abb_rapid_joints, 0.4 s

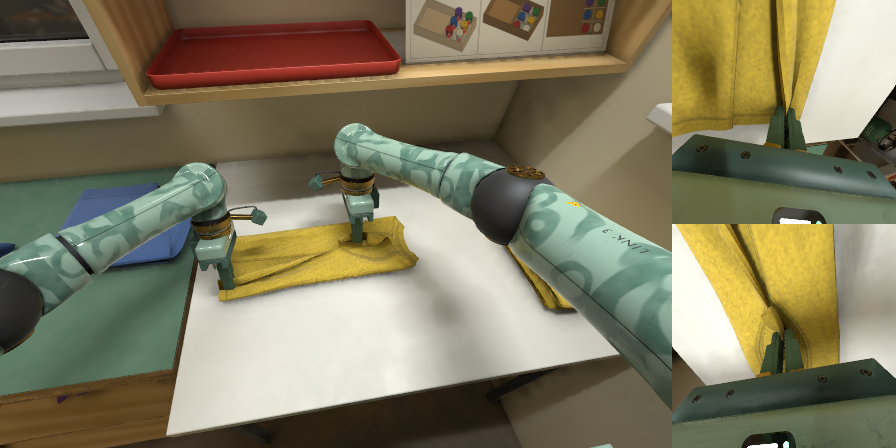R joints 81 8 -86 43 119 -109 -20, 572 -121 798, -25 0 -97, 97 -1 -25, 5. L joints 71 23 -76 67 120 -121 -5, 501 162 784, -35 0 -94, -94 -1 35, 3. Torso joints 285. Base. Head -9 49. Camera 165 -12 1317, 65 -10 -75, -15 -99 0
T_ROB_R: MoveAbsJ [81.3,8.5,-85.7,43.0,119.4,-108.9,-19.9], vmax, fine, tool0;
T_ROB_R: g_MoveTo 5.4;
T_ROB_L: MoveAbsJ [71.4,22.6,-75.5,67.1,120.0,-120.7,-5.4], vmax, fine, tool0;
T_ROB_L: g_MoveTo 3.0;
Set_torso [285.0];
Set_base [0.0,0.0,0.0];
Set_head [-8.5,48.8];

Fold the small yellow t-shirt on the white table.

T_ROB_R: MoveAbsJ [80.6,5.6,-85.3,36.9,118.2,-108.2,-23.4], vmax, fine, tool0;
T_ROB_R: g_MoveTo 6.9;
T_ROB_L: MoveAbsJ [71.2,22.2,-75.5,66.1,119.8,-120.7,-6.0], vmax, fine, tool0;
T_ROB_L: g_MoveTo 0.0;
